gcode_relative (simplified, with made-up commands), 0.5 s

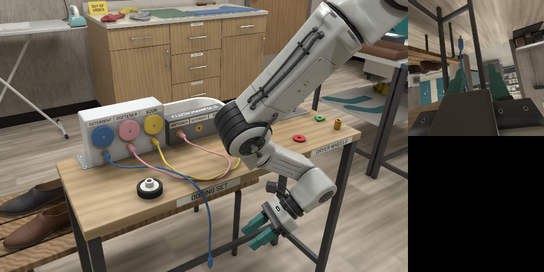R 513 96 671, 24 75 -62, -95 30 0, 43. Camera -2 561 1342, 75 -46 -47, -52 -86 1

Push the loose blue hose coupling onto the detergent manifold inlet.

G91 G1 X33.1 Y31.3 Z-55.2 A6.4 B-1.9 C-6.9 S43.5
